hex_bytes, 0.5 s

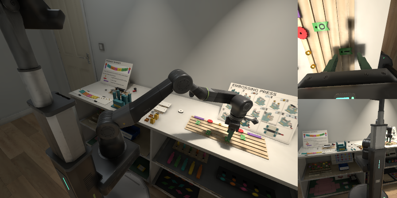R 503 593 621, 0 100 0, -48 0 -88, 57. Base. Camera 654, 1 49 87, 100 -1 0

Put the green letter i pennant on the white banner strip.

8147FD80A8008008007BA800800800
